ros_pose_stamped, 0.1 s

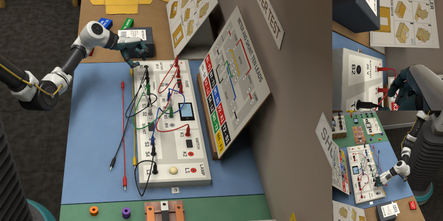R 489 -521 98, -20 -65 -73, 89 -43 14, 8, tips 18 30 106, 18 64 108, 7 44 74, -10 40 66, -21 40 59. Base. Camera -770 -922 1131, 70 17 -69, 27 -96 3
pose: {position: {x: 0.4887, y: -0.5213, z: 0.0978}, orientation: {x: 0.803, y: 0.472, z: -0.268, w: 0.247}}
gripper: {position: 0.0084}
thumb: {thumb_x: 0.0175, thumb_y: 0.0304, thumb_z: 0.1065}
index: {index_x: 0.0176, index_y: 0.0641, index_z: 0.1077}
middle: {middle_x: 0.0066, middle_y: 0.0435, middle_z: 0.0738}
ring: {ring_x: -0.0099, ring_y: 0.0404, ring_z: 0.0658}
little: {little_x: -0.0212, little_y: 0.0396, little_z: 0.0591}
base: {forward: 0.0000, left: 0.0000, turn_left: 0.000}

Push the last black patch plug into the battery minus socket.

pose: {position: {x: 0.4733, y: -0.5238, z: 0.1132}, orientation: {x: 0.770, y: 0.538, z: -0.280, w: 0.200}}
thumb: {thumb_x: 0.0178, thumb_y: 0.0303, thumb_z: 0.1066}
index: {index_x: 0.0176, index_y: 0.0633, index_z: 0.1077}
middle: {middle_x: 0.0066, middle_y: 0.0437, middle_z: 0.0740}
ring: {ring_x: -0.0099, ring_y: 0.0406, ring_z: 0.0655}
little: {little_x: -0.0210, little_y: 0.0396, little_z: 0.0591}
base: {forward: -0.0001, left: 0.0000, turn_left: 0.000}
